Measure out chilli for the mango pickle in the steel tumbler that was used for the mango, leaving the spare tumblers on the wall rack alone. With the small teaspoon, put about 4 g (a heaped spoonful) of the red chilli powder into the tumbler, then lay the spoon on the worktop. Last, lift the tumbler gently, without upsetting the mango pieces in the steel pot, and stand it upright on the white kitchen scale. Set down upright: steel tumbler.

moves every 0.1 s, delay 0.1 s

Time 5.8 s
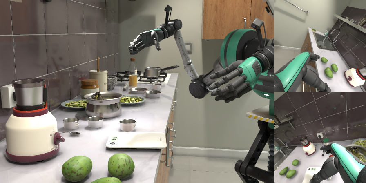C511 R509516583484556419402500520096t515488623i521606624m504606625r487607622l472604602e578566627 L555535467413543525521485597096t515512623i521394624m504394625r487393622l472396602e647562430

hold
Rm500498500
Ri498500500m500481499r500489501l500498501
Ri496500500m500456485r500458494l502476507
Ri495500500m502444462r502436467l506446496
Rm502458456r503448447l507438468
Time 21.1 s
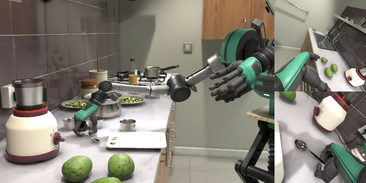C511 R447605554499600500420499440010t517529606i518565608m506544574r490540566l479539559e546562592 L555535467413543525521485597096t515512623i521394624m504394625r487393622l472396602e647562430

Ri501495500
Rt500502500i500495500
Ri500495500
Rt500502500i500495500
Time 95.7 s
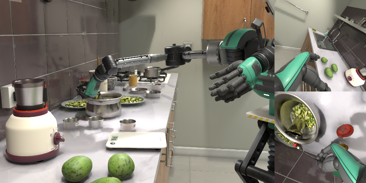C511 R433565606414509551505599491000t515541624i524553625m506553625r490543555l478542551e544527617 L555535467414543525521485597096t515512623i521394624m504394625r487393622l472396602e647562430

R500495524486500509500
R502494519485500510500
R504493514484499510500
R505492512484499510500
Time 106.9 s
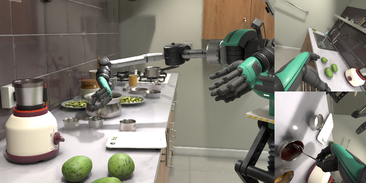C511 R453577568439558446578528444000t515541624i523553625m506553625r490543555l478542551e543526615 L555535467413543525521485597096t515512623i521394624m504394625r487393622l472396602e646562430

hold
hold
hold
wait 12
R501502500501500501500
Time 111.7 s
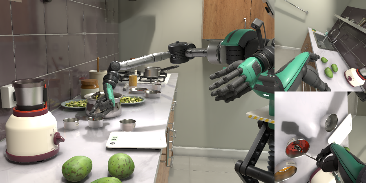C511 R454584565424552460565561455000t515541624i523552625m506553625r490543555l478542551e549525623 L555535467413543525521485597096t515512623i521394624m504394625r487393622l472396602e646562430

hold
hold
hold
hold
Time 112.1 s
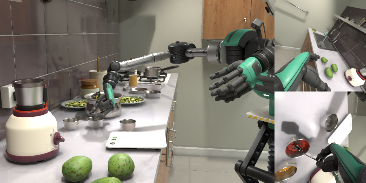C511 R454584565424552460565561455000t515541624i523552625m506553625r490543555l478542551e549525623 L555535467413543525521485597096t515512623i521394624m504394625r487393622l472396602e646562430

R500500500
R500502501501500501500
R500505501504501503500
R500507500507501507500
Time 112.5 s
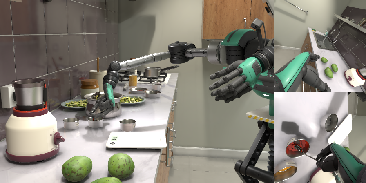C511 R454584565424552461565561455000t515541624i523552625m506553625r490543555l478542551e549525623 L555535467413543525521485597096t515512623i521394624m504394625r487393622l472396602e646562430

R501508498510501511500
R503508497512501513500
R505507495514500514500
R506504494514500514500
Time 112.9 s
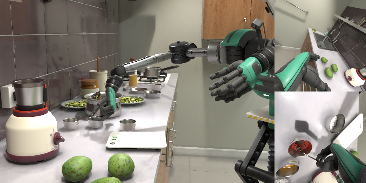C511 R454587565417546468555574463000t515541624i523552625m506553625r490543555l478542551e551524625 L555535467413543525521485597096t515512623i521394624m504394625r487393622l472396602e646562430

R507501494514500514500
R506496493514501514500
R503492493514502513500
R499489493513506512500
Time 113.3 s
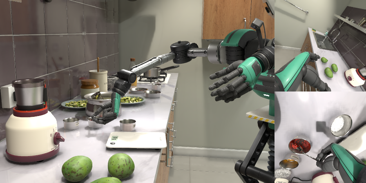C511 R456587563409534476539589479000t515541624i523552625m506553625r490543555l478542551e553524627 L555535467413543525521485597096t515512623i521394624m504394625r487393622l472396602e646562430

R495490494513510510500
R492491493513513509500
R490491494512513508500
R492492495509512506500
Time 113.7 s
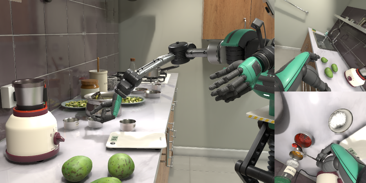C511 R455584561403524492524597492000t515541624i523553625m506553625r490543555l478542551e549525623 L555535467413543525521485597096t515512623i521394624m504394625r487393622l472396602e646562430

R494494496507509505500
R497497498504505503500
hold
hold
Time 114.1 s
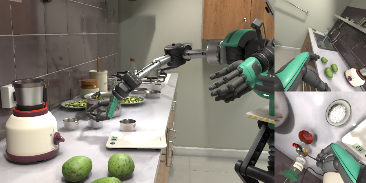C511 R452581560402517507517599499000t515541624i523552625m506553625r490543555l478542551e544527617 L555535467413543525521485597096t515512623i521394624m504394625r487393622l472396602e646562430

hold
hold
hold
hold
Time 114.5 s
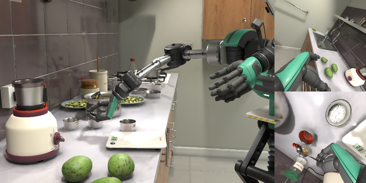C511 R452581560402517507517599499000t515541624i523552625m506553625r490543555l478542551e544527617 L555535467413543525521485597096t515512623i521394624m504394625r487393622l472396602e646562430

R500500500
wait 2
R499495503503502501500
R497490508505503503500
R493484514506505505500t502516494m500494498
R491481519506507505500
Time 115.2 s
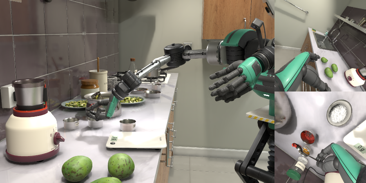C511 R451579562402515509515599503000t515541624i523553625m506553625r490543555l478542551e544527616 L555535467413543525521485597096t515512623i521394624m504394625r487393622l472396602e646562430

R488478524504509504500
R487479528502510503500
R486481531500511502500
R486485532499512501500e500495500
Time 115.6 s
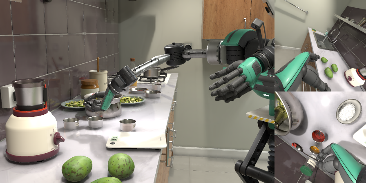C511 R447571571403509521510599507000t515541624i523552625m507553626r490543555l478542551e544526617 L555535467413543525521485597096t515512623i521394624m504394625r487393622l472396602e646562430

R485488533498512501500e499493499
R485491535497511501500e500496500
R485495536497511501500
R486497536497511502500
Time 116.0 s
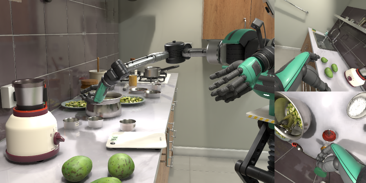C511 R441566585407508536510600503000t515541624i523552625m507553626r490543555l478542551e544524617 L555535467413543525521485597096t515512623i521394624m504394625r487393622l472396602e647562430

R487497535496510502500
R488496535494509503500
R491496534492507504500
R494496532491504505500m499493496
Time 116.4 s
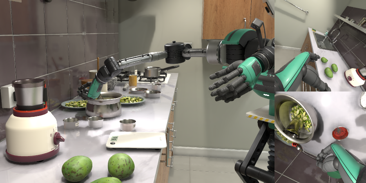C511 R435565600413508548507600495000t515541624i523552625m507553626r490543555l478542551e544524617 L555535467413543525521485597096t515512623i521394624m504394625r487393622l472396602e647562430

R497496530489502506500
R499495527488501507500
R501494522486500508500
R502493517485499509500
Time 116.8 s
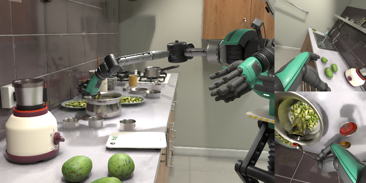C511 R433564612415509551499598480000t515541624i523552625m506553625r490543555l478542551e548524622 L555535467413543525521485597096t515512623i521394624m504394625r487393622l472396602e647562430

R504492513484499510500
R505492511483500510500
R506491510483500510500
R506492509483500510500
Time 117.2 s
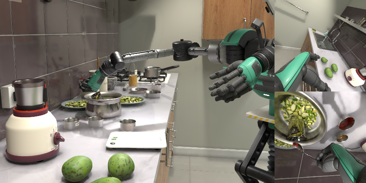C511 R434560618413509549485589456000t515541624i523552625m506553625r490543555l478542551e557522631 L555535467413543525521485597096t515512623i521394624m504394625r487393622l472396602e647562430

R506492510483499510500
R507493511483499510500
R508493513483500510500e520500514
R508494513483500510500e520503513
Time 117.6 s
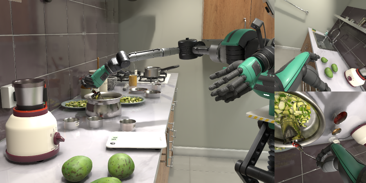C511 R436557622412508547475575439000t515541624i523552625m506553625r490543555l478542551e563521636 L555535467414543525521485597096t515512623i521394624m504394625r487393622l472396602e647562430

R508495514483500510500
R509495515483499510500
R509496515483499510500
R509496515483500511500
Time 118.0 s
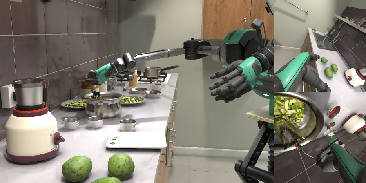C511 R439555628411508545466554423000t515541624i523552625m506553625r490543555l478542551e570522640 L555535467413543525521485597096t515512623i521394624m504394625r487393622l472396602e647562430

R508496513484500510500
R508496512485500509500
R506497510488500507500
R504497507491500505500
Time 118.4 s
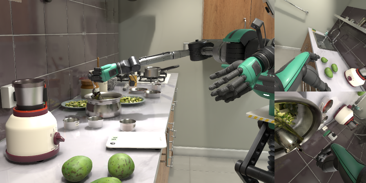C511 R443553633410506543460530413000t515541624i523552625m506553625r490543555l478542551e577524643 L555535467413543525521485597096t515512623i521394624m504394625r487393622l472396602e647562430

R502499504
R501499502499500501500
hold
hold
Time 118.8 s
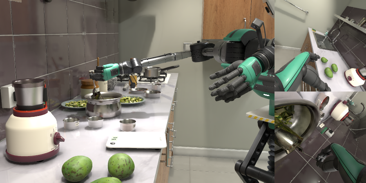C511 R444553635410505543459521411000t515541624i523552625m506553625r490543555l478542551e578525644 L555535467413543525521485597096t515512623i521394624m504394625r487393622l472396602e647562430

hold
hold
hold
R500499499
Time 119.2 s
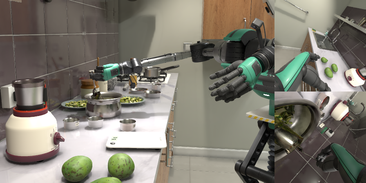C511 R444553635410505543459521411000t515541624i523552625m506553625r490543555l478542551e579525644 L555535467413543525521485597096t515512623i521394624m504394625r487393622l472396602e647562430

hold
hold
hold
R500490496
R500480491500500499500
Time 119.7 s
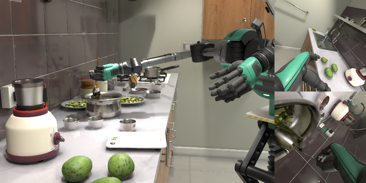C511 R444552635410505543459521411000t515541624i523552625m506553625r490543555l478542551e579525644 L555535467413543525521485597096t515512623i521394624m504394625r487393622l472396602e647562430

R500473480499501497500
R501474469499502495500
R501482455498502494500
R501492447498503493500
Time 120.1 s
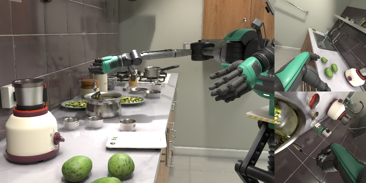C511 R444543626411510544459523412000t515541624i523552625m506553625r490543555l478542551e578524644 L555535467413543525521485597096t515512623i521394624m504394625r487393622l472396602e647562430

R500501443498504493500e480510490
R500506444498504493500
R501513445498503493500
R502519447499503493500
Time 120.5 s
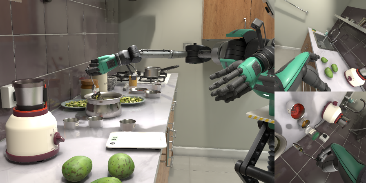C511 R445545601415521548457525413000t515541624i523552625m506553625r490543555l478542551e569527639 L555535467414543525521485597096t515512623i521394624m504394625r487393622l472396602e646562430

R502525449499502493500
R501529452498502493500
R501534459498502494500
R501536468499502495500
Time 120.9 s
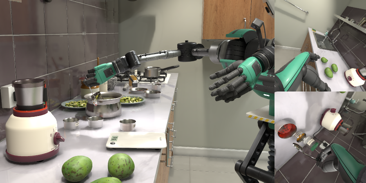C511 R446555584419529550457527414000t515541624i523552625m506553625r490543555l478542551e561524634 L555535467413543525521485597096t515512623i521394624m504394625r487393622l472396602e646562430

R501536480
R501533490
R501525497
R501517499i498492497
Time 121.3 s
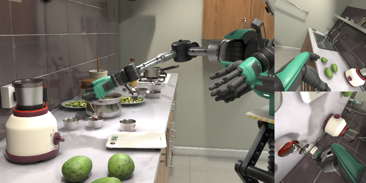C511 R446571576420532551456528415000t515541624i523552625m506553625r490543555l478542551e553523628 L555535467413543525521485597096t515512623i521394624m504394625r487393622l472396602e646562430

R501508500
hold
hold
hold
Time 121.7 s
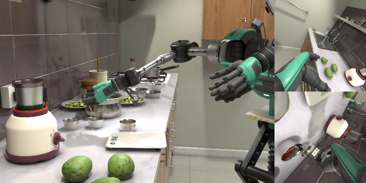C511 R446573576420532551456528415000t515541624i523553626m506553625r490543555l478542551e553523627 L555535467413543525521485597096t515512623i521394624m504394625r487393622l472396602e646562430

hold
hold
hold
R500500500
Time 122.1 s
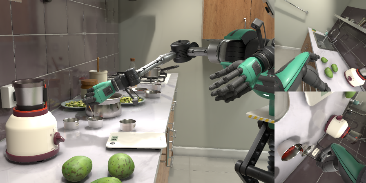C511 R446573576420532551456528415000t515541624i523553626m506553625r490543555l478542551e553523627 L555535467413543525521485597096t515512623i521394624m504394625r487393622l472396602e647562430

R500502500
R500504499502500500500
R500507498504500499500
R500509497506500497500
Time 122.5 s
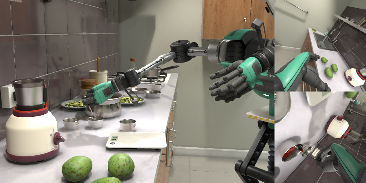C511 R446574576420531552456529415000t515541624i523553626m506553625r490543555l478542551e552523627 L555535467413543525521485597096t515512623i521394624m504394625r487393622l472396602e646562430

R500510495509501495500
R499510493512502494500
R499509492515503493500e482493480
R498509492516504493500
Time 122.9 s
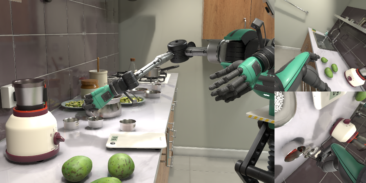C511 R446578574423529557457544421000t515541624i523552625m506553625r490543555l478542551e549523623 L555535467413543525521485597096t515512623i521394624m504394625r487393622l472396602e646562430

R497507492517504494500
R498509491516503494500
R498509492516503495500
R498509493515503495500
